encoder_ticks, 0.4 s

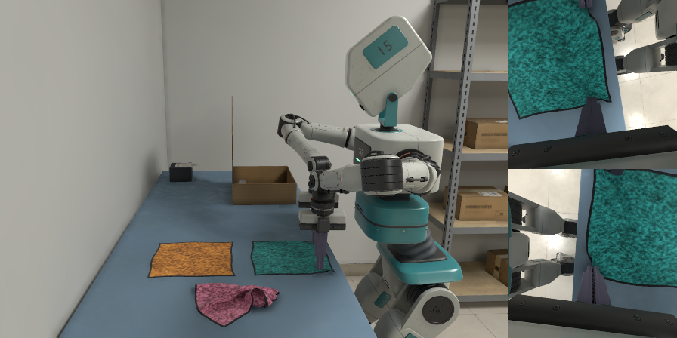R joints 101 15 -106 125 -90 70 20, 280 -7 14, 1 6 -100, 100 -3 0, 2. L joints 112 55 -120 138 -90 72 -12, 302 203 25, 0 -2 -100, -100 3 0, 0. Torso joints 303. Base. Camera 527 1413 611, -2 -97 -24, -100 2 0
3196,2213,840,3466,1022,2845,2281,2,3326,2676,681,3617,1028,2867,1906,0,303,0,0,2048

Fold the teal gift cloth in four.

3193,2212,836,3465,1021,2845,2280,1,3327,2658,687,3602,1038,2875,1908,58,303,0,0,2048
